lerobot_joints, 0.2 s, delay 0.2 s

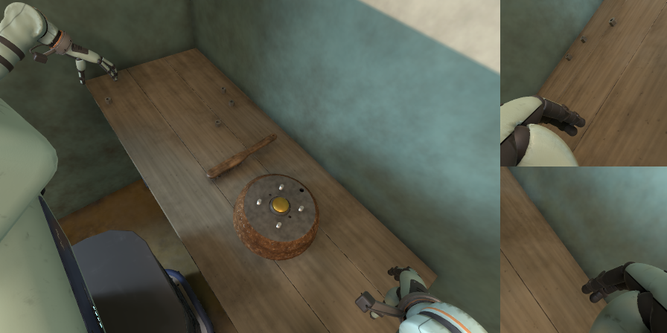R joints 38 72 -17 119 85 -88 61, 518 -300 134, -1 0 -100, 98 17 -1, 81, tips 13 -8 104, 18 86 105, 3 86 106. L joints -18 61 51 86 121 -96 -18, 309 642 96, -1 0 -100, -96 29 1, 81, tips 13 8 104, 18 -86 105, 3 -87 105. Torso joints 174. Base. Camera 233 -165 632, 41 40 -82, 78 -61 10
{"right_j1.pos": 38.3, "right_j2.pos": 71.8, "right_j3.pos": -17.0, "right_j4.pos": 118.6, "right_j5.pos": 85.1, "right_j6.pos": -88.3, "right_j7.pos": 61.2, "right_grip.pos": 100, "right_thumb_x.pos": 12.8, "right_thumb_y.pos": -7.9, "right_thumb_z.pos": 104.0, "right_index_x.pos": 18.1, "right_index_y.pos": 86.0, "right_index_z.pos": 105.0, "right_middle_x.pos": 3.4, "right_middle_y.pos": 86.2, "right_middle_z.pos": 105.5, "left_j1.pos": -18.4, "left_j2.pos": 60.9, "left_j3.pos": 50.9, "left_j4.pos": 85.7, "left_j5.pos": 120.8, "left_j6.pos": -95.9, "left_j7.pos": -18.0, "left_grip.pos": 100, "left_thumb_x.pos": 12.7, "left_thumb_y.pos": 7.9, "left_thumb_z.pos": 104.1, "left_index_x.pos": 18.1, "left_index_y.pos": -86.2, "left_index_z.pos": 104.9, "left_middle_x.pos": 3.3, "left_middle_y.pos": -86.5, "left_middle_z.pos": 105.3, "t1.pos": 173.8, "forward.pos": 0.0, "left.pos": 0.0, "turn_left.pos": 0.0}

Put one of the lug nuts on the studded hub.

{"right_j1.pos": 40.3, "right_j2.pos": 77.0, "right_j3.pos": -19.1, "right_j4.pos": 120.2, "right_j5.pos": 86.5, "right_j6.pos": -84.2, "right_j7.pos": 62.3, "right_grip.pos": 100, "right_thumb_x.pos": 13.3, "right_thumb_y.pos": -8.4, "right_thumb_z.pos": 103.6, "right_index_x.pos": 18.2, "right_index_y.pos": 86.1, "right_index_z.pos": 105.0, "right_middle_x.pos": 3.4, "right_middle_y.pos": 85.6, "right_middle_z.pos": 105.5, "left_j1.pos": -22.0, "left_j2.pos": 62.3, "left_j3.pos": 52.2, "left_j4.pos": 86.5, "left_j5.pos": 123.4, "left_j6.pos": -92.9, "left_j7.pos": -19.4, "left_grip.pos": 100, "left_thumb_x.pos": 12.7, "left_thumb_y.pos": 7.2, "left_thumb_z.pos": 104.6, "left_index_x.pos": 18.1, "left_index_y.pos": -86.8, "left_index_z.pos": 105.0, "left_middle_x.pos": 3.4, "left_middle_y.pos": -86.1, "left_middle_z.pos": 105.3, "t1.pos": 163.7, "forward.pos": 0.0, "left.pos": 0.1, "turn_left.pos": 0.0}
